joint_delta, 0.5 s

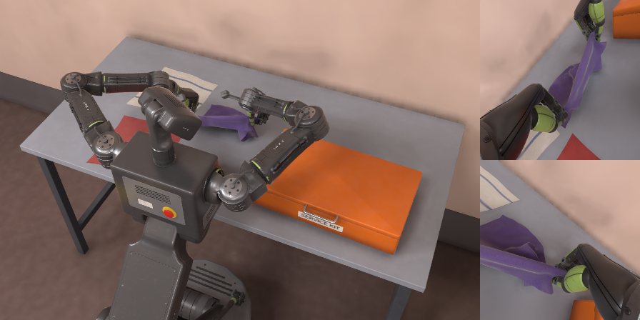R joints 111 29 -114 105 68 -61 84, 525 -69 103, -3 5 -100, 100 3 -3, 0, tips 15 37 125, 24 50 126, 3 52 128, -13 47 122, -28 49 110. L joints 102 58 -102 118 75 -55 43, 465 169 103, -6 -5 -100, -90 43 4, 0, tips 12 -41 124, 21 -44 124, 4 -54 127, -13 -47 122, -28 -49 109. Torso joints 334. Base. Camera -876 -674 1562, 61 29 -74, 41 -91 -2

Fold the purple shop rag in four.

R460499479516540511497501t503530486i494484492m502488494r500500500l500500500 L453506473519512501512500t506474488i498510495m501511495r500500500l500500500 B500500500
